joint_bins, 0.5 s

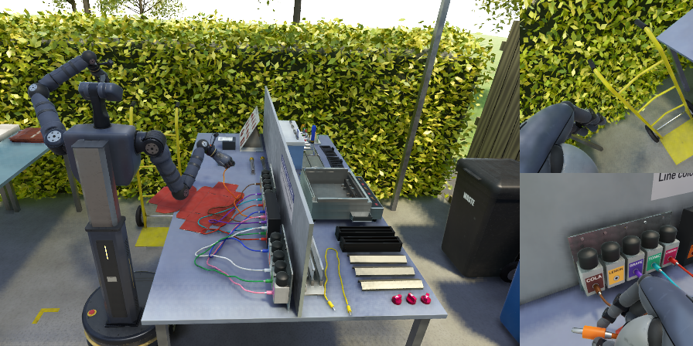R joints 8 15 31 117 -35 -99 98, 387 -600 179, 49 -42 -77, -65 -76 0, 1, tips 14 35 124, 18 58 126, 7 45 62, -10 43 56, -22 42 51. L joints 129 33 -82 85 91 -99 52, 531 143 588, 0 0 -100, -100 0 0, 96, tips 15 12 123, 21 -106 124, 4 -106 125, -13 -107 122, -28 -104 102. Torso joints 760. Base. Camera -1512 -630 1081, 89 -7 -45, -6 -100 4

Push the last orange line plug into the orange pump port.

131 118 150 133 98 111 127 0 128 128 128 128 128 128 128 128 128 128 128 128 128 128 128 128 129 128 128 128 128 128 255 128 128 128 128 128 128 128 128 128 128 128 128 128 128 128 129 128 128 128
